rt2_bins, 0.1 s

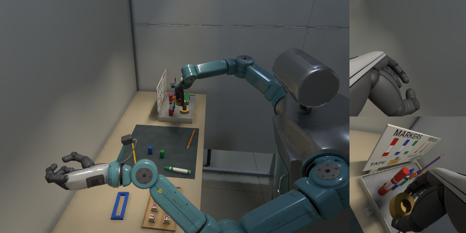R 590 -489 140, -1 1 -100, 38 -93 -1, 48, tips 15 14 124, 21 77 125, 4 78 125. L 816 310 357, 90 -43 6, -43 -90 2, 7, tips 18 -31 106, 18 -63 108, 6 -44 74. Base. Camera 457 770 776, 11 -86 -50, -99 -13 -1

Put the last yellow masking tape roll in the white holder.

0 126 112 123 128 128 127 166 128 128 128 128 128 128 128 128 128 128 128 128 128 128 128 236 128 128 128 128 128 128 128 128 128 128 128 128
